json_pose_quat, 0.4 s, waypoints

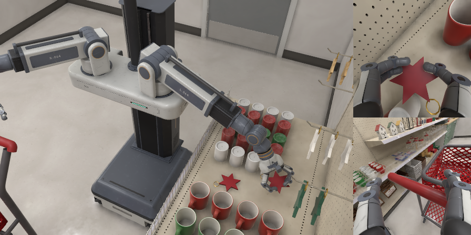R 590 -251 368, 72 63 -29, 63 -77 -13, 126, tips 0 -75 146, 12 74 147, -12 74 147. L 190 792 99, 20 63 -75, 68 -64 -36, 31, tips 0 29 131, 12 -11 128, -12 -26 133. Camera 996 720 1198, -63 -31 -71, -44 90 0
{"right": {"position": [0.590, -0.251, 0.368], "rotation": [0.249, -0.769, -0.232, -0.541], "gripper": 0.126, "thumb": [0.000, -0.075, 0.146], "index": [0.012, 0.074, 0.147], "middle": [-0.012, 0.074, 0.147]}, "left": {"position": [0.190, 0.792, 0.099], "rotation": [0.280, -0.879, -0.321, -0.214], "gripper": 0.031, "thumb": [0.000, 0.029, 0.131], "index": [0.012, -0.011, 0.128], "middle": [-0.012, -0.026, 0.133]}}

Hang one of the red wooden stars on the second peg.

{"left": {"position": [0.184, 0.785, 0.116], "rotation": [0.293, -0.900, -0.268, -0.178], "gripper": 0.016, "thumb": [0.000, 0.018, 0.126], "middle": [-0.012, -0.012, 0.127]}}
